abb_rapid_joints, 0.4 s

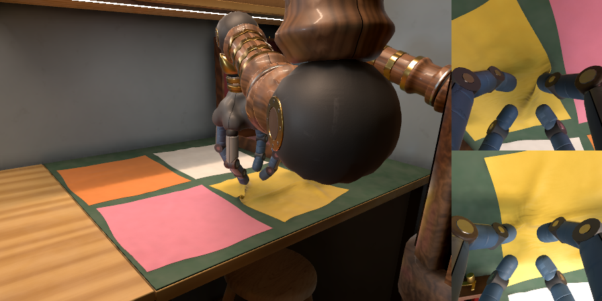R joints -8 -10 -3 117 11 -107 -41, 437 -112 66, -3 19 -98, 57 81 13, 42, tips 0 -31 178, 30 0 179, 0 30 178, -30 0 178. L joints -9 -15 -9 122 7 -102 -38, 401 72 66, 3 -18 -98, -53 83 -17, 41, tips 0 31 179, 30 0 178, 0 -30 178, -30 0 178. Torso joints 529. Base. Camera -223 471 324, 85 -46 -28, -47 -88 3
T_ROB_R: MoveAbsJ [-8.1,-9.6,-3.3,117.3,10.8,-107.1,-40.5], vmax, fine, tool0;
T_ROB_R: g_MoveTo 41.8;
T_ROB_R: Set_thumb [0.0,-30.9,178.3];
T_ROB_R: Set_index [30.2,0.2,178.7];
T_ROB_R: Set_middle [-0.1,30.5,178.3];
T_ROB_R: Set_ring [-30.3,-0.1,178.5];
T_ROB_L: MoveAbsJ [-9.2,-15.2,-9.4,121.8,7.0,-101.5,-38.3], vmax, fine, tool0;
T_ROB_L: g_MoveTo 41.4;
T_ROB_L: Set_thumb [0.0,30.7,178.6];
T_ROB_L: Set_index [30.4,-0.1,178.5];
T_ROB_L: Set_middle [-0.1,-30.2,178.3];
T_ROB_L: Set_ring [-30.3,0.2,178.4];
Set_torso [529.1];
Set_base [0.0,0.0,0.0];

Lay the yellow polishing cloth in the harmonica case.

T_ROB_R: MoveAbsJ [-8.2,-9.5,-3.4,116.9,10.8,-106.7,-40.4], vmax, fine, tool0;
T_ROB_R: g_MoveTo 55.2;
T_ROB_R: Set_thumb [0.0,-39.2,178.3];
T_ROB_R: Set_index [39.0,0.2,178.7];
T_ROB_R: Set_middle [-0.1,38.7,178.3];
T_ROB_R: Set_ring [-38.6,-0.1,178.5];
T_ROB_L: MoveAbsJ [-6.8,-15.4,-11.5,121.4,6.4,-101.2,-23.9], vmax, fine, tool0;
T_ROB_L: g_MoveTo 55.0;
T_ROB_L: Set_thumb [0.0,39.2,178.6];
T_ROB_L: Set_index [38.7,-0.1,178.5];
T_ROB_L: Set_middle [-0.1,-38.6,178.3];
T_ROB_L: Set_ring [-38.6,0.2,178.4];
Set_base [-0.1,0.0,0.0];
